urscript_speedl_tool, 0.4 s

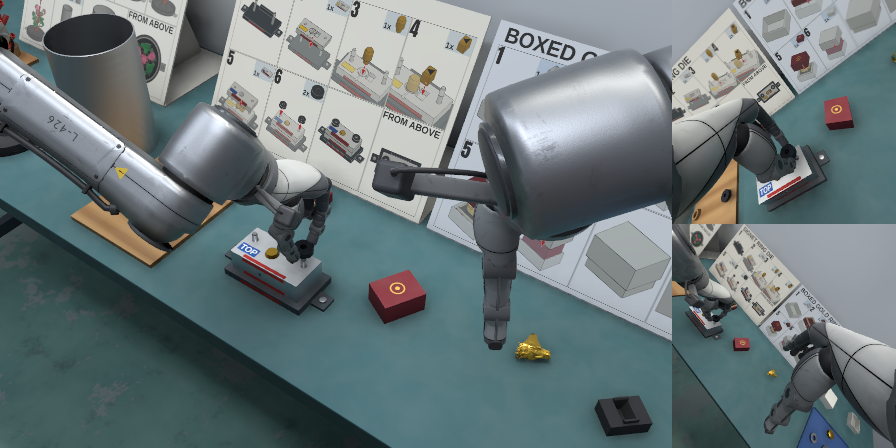R 126 406 375, 0 100 0, 28 0 96, 104, tips 9 -10 133, 25 112 135, 7 113 135, -11 113 131. L -45 605 606, -1 100 0, -59 -1 -81, 10, tips 16 -33 133, 17 -69 135, 7 -48 68, -11 -47 60. Base. Camera 688, 0 69 73, 100 1 0

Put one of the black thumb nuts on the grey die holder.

speedl(in_tool([0.001, 0.000, 0.000, 0.00, 0.00, 0.00]), a=5) # right
rq_move(0) # right
set_thumb([0.000, 0.000, 0.000]) # right
set_index([0.000, 0.000, 0.000]) # right
set_middle([0.000, 0.000, 0.000]) # right
set_ring([0.000, 0.000, 0.000]) # right
speedl(in_tool([0.003, 0.000, 0.002, 0.01, 0.02, 0.02]), a=5) # left
rq_move(255) # left
set_thumb([0.000, 0.000, 0.000]) # left
set_index([0.000, 0.000, 0.000]) # left
set_middle([0.000, 0.000, 0.000]) # left
set_ring([0.000, 0.000, 0.000]) # left
set_base([0.000, 0.000, 0.000])
